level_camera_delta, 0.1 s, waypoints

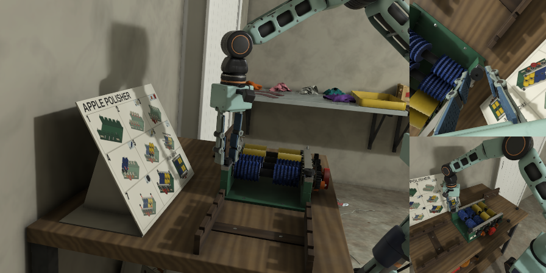R 77 283 998, 0 100 0, -76 0 -65, 36. Base. Camera 400, 2 23 97, 100 -7 0

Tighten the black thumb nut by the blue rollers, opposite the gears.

R500500501500422500500 B499500500
